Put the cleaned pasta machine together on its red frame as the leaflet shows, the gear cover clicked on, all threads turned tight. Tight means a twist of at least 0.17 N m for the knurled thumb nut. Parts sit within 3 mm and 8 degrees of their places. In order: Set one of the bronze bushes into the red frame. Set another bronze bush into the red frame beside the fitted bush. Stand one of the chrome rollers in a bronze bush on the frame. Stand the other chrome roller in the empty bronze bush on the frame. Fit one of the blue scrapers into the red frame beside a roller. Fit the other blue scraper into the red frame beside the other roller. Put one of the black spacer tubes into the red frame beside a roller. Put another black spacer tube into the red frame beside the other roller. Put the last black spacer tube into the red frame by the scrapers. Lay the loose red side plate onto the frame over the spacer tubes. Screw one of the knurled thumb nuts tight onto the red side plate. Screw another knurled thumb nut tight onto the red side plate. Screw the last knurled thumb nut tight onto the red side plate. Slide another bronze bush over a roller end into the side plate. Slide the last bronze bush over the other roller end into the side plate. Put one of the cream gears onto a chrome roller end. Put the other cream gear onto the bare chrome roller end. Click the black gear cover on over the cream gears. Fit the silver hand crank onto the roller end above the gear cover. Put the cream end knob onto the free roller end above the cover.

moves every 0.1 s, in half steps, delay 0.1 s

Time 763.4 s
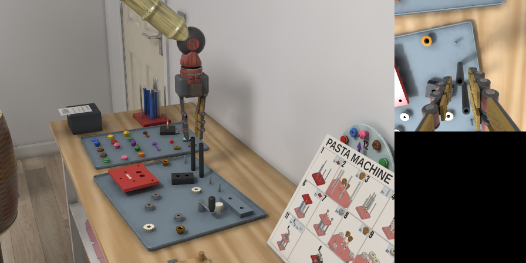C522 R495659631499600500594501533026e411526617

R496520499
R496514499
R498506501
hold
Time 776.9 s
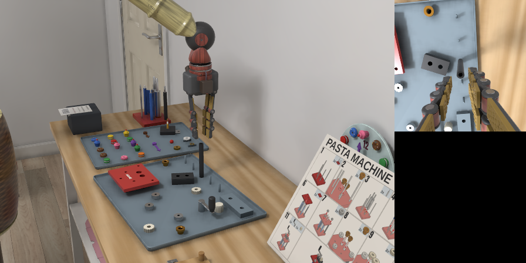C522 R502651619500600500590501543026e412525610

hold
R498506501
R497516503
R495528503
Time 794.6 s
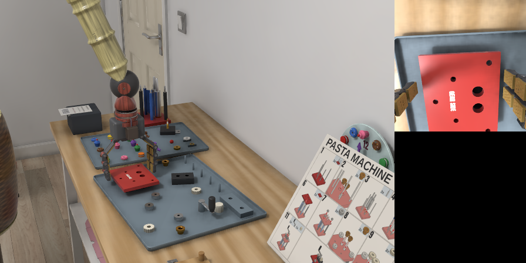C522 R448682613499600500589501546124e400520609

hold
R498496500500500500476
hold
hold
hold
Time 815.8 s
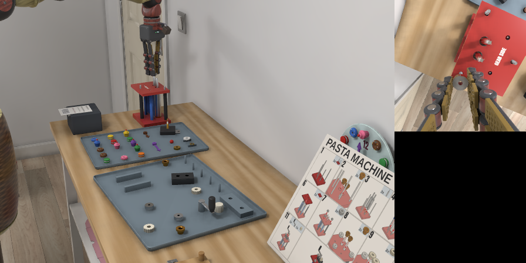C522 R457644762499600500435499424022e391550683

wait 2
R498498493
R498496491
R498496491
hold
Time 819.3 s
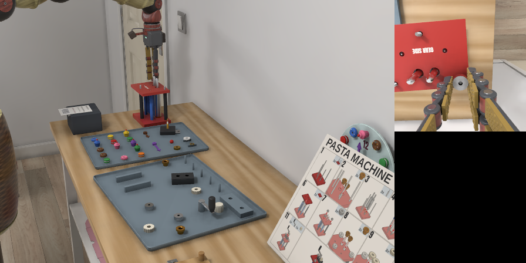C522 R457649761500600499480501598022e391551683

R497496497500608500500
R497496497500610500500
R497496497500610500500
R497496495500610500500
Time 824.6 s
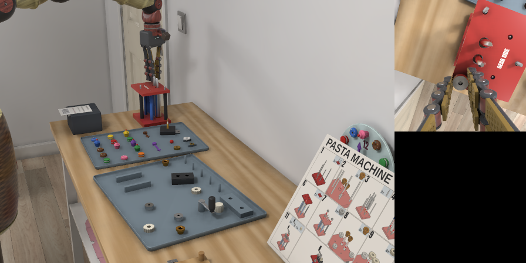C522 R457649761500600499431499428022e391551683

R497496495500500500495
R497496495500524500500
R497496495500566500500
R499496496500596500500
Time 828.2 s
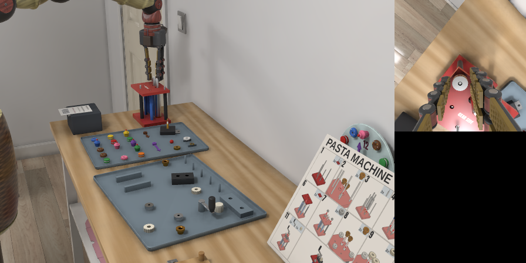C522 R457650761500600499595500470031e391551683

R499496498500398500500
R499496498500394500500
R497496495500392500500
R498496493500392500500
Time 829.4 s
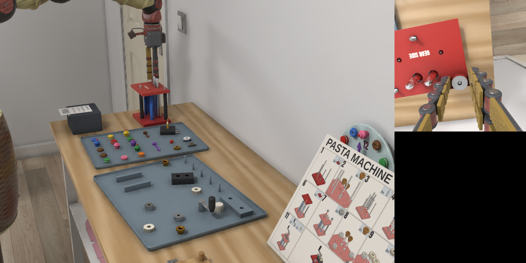C522 R457649761499600499461501592031e391552683

R499496496502392500500
R497494495502392500500
R498496493500394500500
R497496495500394500500
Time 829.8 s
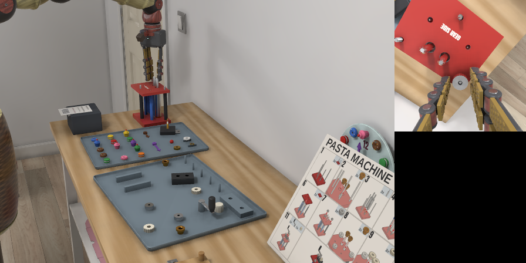C522 R457649761499600499404500527031e392551683

R499498498500392500500
R499496496500392500500
R497496495500392500500
R497494495502400500500
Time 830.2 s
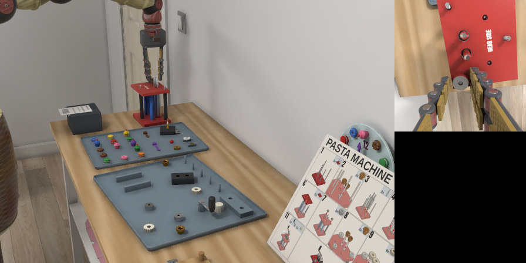C522 R457650761499600499409499459031e392552683

R497496495502438500500
R499496496500478500500
hold
hold
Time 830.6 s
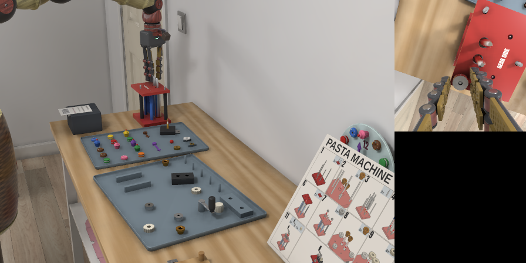C522 R457650761499600499431498428031e392552683

R499494496502500499487
hold
R498494493500500500500
hold
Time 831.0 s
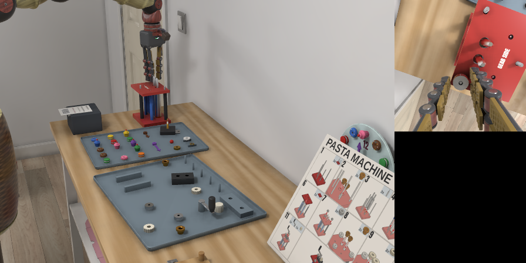C522 R457649761500600499431499428030e391551683

hold
hold
hold
hold
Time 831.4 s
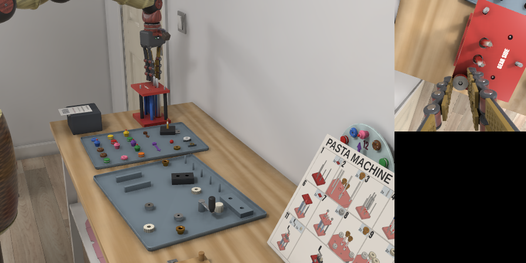C522 R457649761500600499431499428022e391552683

R497498497500508500495
R497498497500544500500
R497498495500584500500
R497498495500604500500
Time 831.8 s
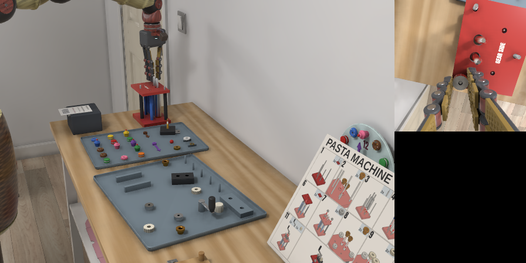C522 R457649761500600499416499445022e391552683

R499498496500606500500
R497498495500608500500
R497496495502608500500
R497496497502608500500
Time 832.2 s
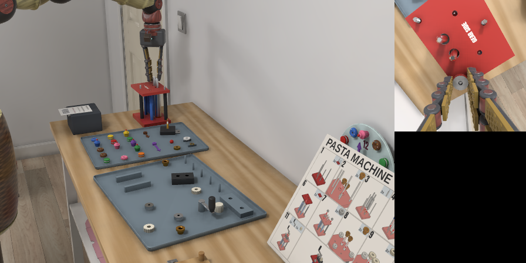C522 R457649761499600499405500531022e392552683

R499496498500608500500
R499496498500606500500
R499496498500606500500
R499496498500608498500
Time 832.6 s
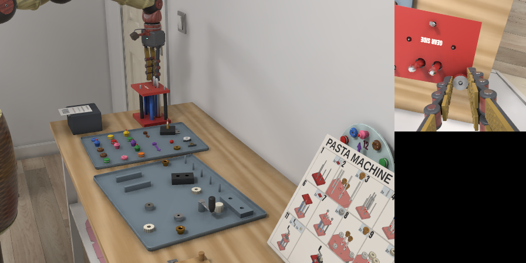C522 R457649761499600499455501589022e392552683

R499496498500608498500
R499496498502608499500
R499496498502608500500
R499496498500608500500
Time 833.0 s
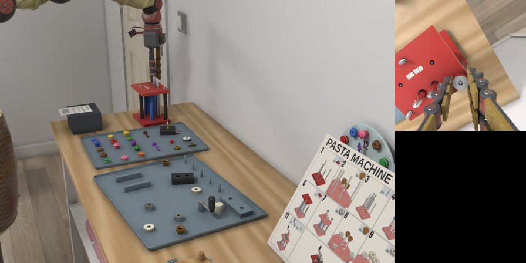C522 R457650761499600499533501594022e392552683

R499496498500608498500
R499496498500608498500
R499496498502606499500
R499496498502606500500
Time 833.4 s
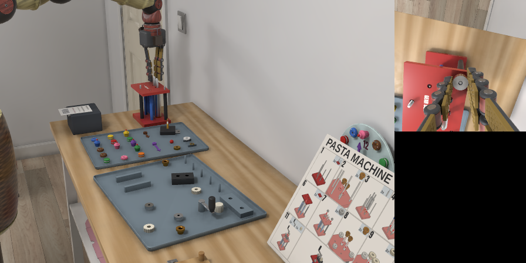C522 R457650761499600499590501543022e392552683

R499496496500608500500
R499496496500608500500
R499496496500600498500
R499496496500564498500
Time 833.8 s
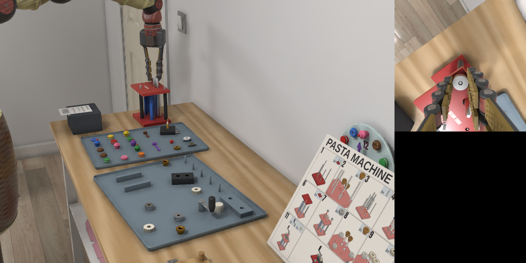C522 R457650761499600499597501475022e392552683

hold
Re506538508
R499496496500500500500
hold
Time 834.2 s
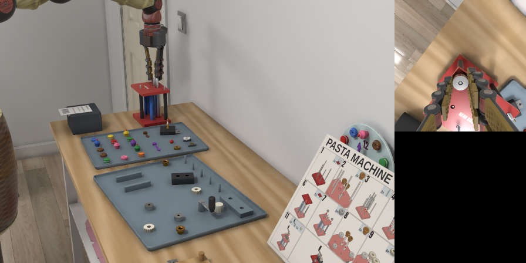C522 R457650761499600499590500457022e391552683

hold
R499496496500500500510
R499496496500500500509
hold
hold
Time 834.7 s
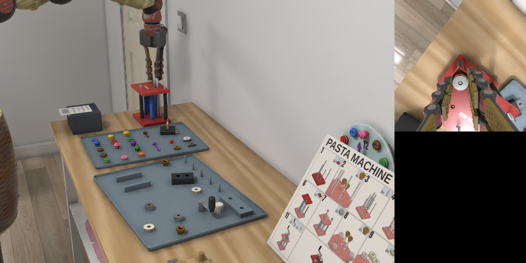C522 R457650761499600499590500457023e392553683

hold
hold
R497494497500492500500
R497496495502456500500
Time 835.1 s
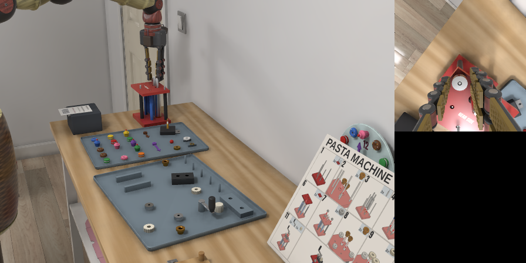C522 R457650761499600499591500458031e392553683

R497496495502416500500
R499496496500396500500
R497496495500394500500
R497496495500394500500
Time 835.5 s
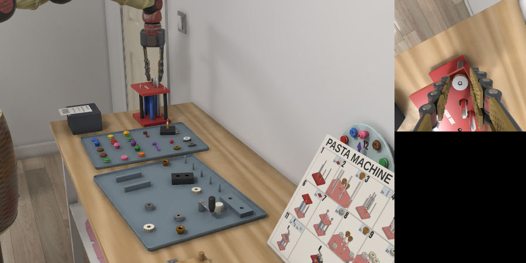C522 R457650761499600499598501517031e392553683

R499494496502392500500
R499496496502392500500
R498496493500392500500
R497496495500392500500
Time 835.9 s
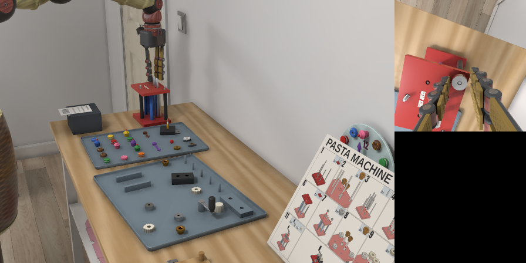C522 R457650761499600499557501582031e391552683

R497496497500392500500
R499496496500394500500
R499496496500394500500
R499496496502392500500
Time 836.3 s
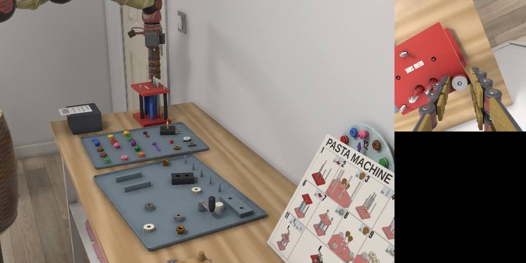C522 R457650761500600499481501598031e391552683

R497496495502392500500
R498494493500392500500
R497494495500392500500
R499496498500394500500
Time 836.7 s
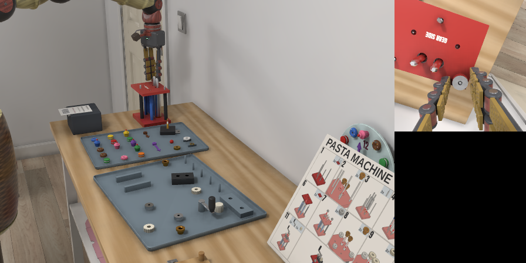C522 R457649761499600499416500554031e391552683

R499496496500394500500
R499496496500392500500
R497496495500392500500
R497496495500392500500
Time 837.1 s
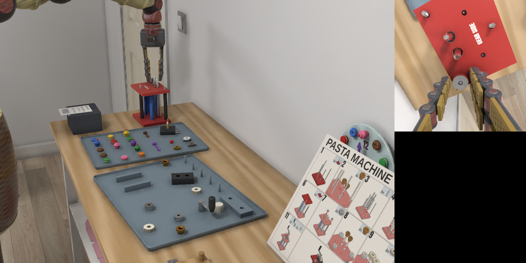C522 R457650761499600499402499478031e391552683

R497496495502400500500
R499496496502438500500
R499496496500478500500
hold
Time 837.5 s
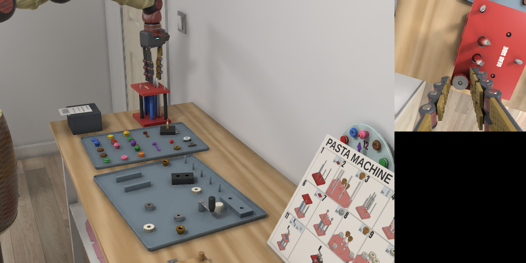C522 R457650761499600499430499428031e392552683

hold
R497496495500500500487
hold
hold
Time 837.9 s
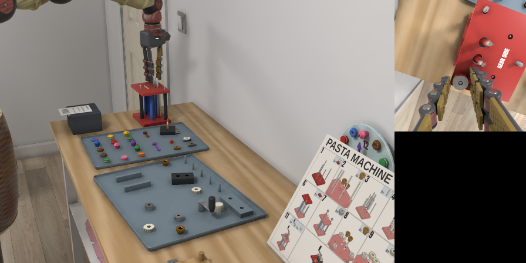C522 R457650761499600499431498428031e392552683

hold
hold
hold
R499496496502508499500
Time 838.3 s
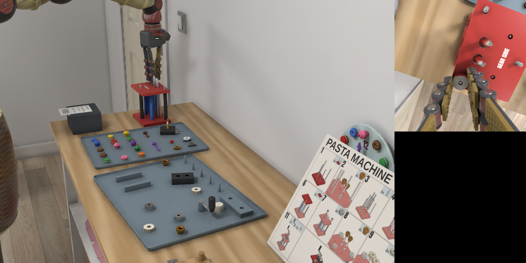C522 R457650761499600499430498428022e392552683

R497496495500544498495
R497496495500584500500
R497496495500604500500
R497496495500606500500
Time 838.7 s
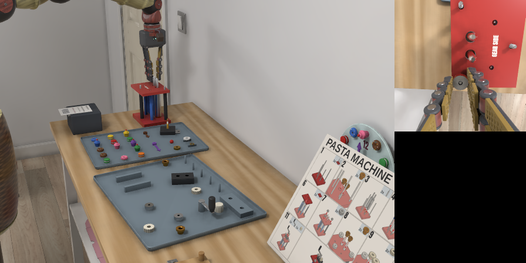C522 R457650761500600499404500472022e391552683

R497496495500606500500
R497496495502608500500
R497496495502608500500
R497496495500608500500
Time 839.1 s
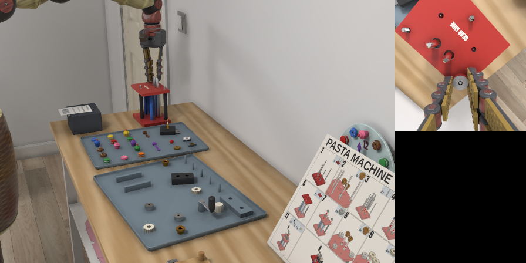C522 R457650761500600499413500549022e391551683

R497496497500608500500
R497496497500608500500
R497496497500608500500
R497496497500606500500
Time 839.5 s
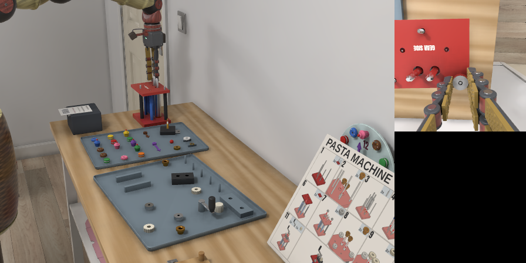C522 R457650761499600499474501597022e391552683

R497496497502606500500
R497496497502608499500
R499496498500608498500
R499496498500608500500
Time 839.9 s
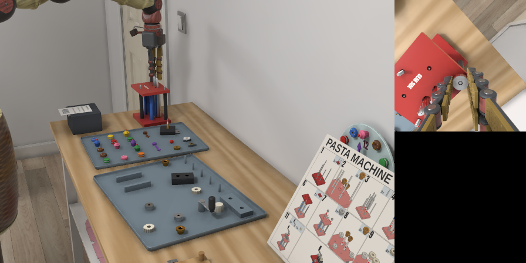C522 R457650761500600499542501591022e391552683

R499496498502608500500
R499496498502608500500
R499496498500608500500
R499496498500606500500
